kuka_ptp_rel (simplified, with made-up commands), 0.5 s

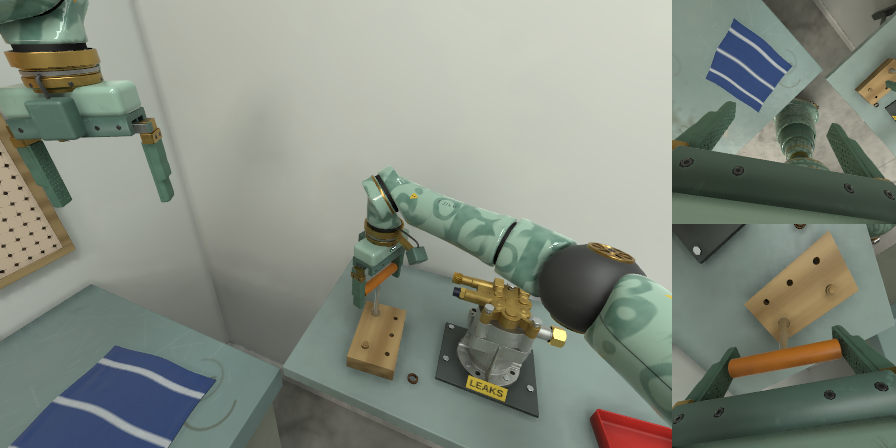R joints 84 16 -78 56 -140 110 143, 607 -145 965, 1 0 -100, -64 77 -1, 110. L joints 133 33 -110 77 161 -122 83, 516 221 1239, 0 0 -100, 0 -100 0, 110. Torso joints 354. Base. Camera 149 -10 1411, 84 -9 -54, -11 -99 0

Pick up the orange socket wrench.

R: PTP_REL {A1 -0.03, A2 -0.03, A3 -0.04, A4 -0.02, A5 0.02, A6 -0.02, A7 0.06}
R: GRIP(63.1)
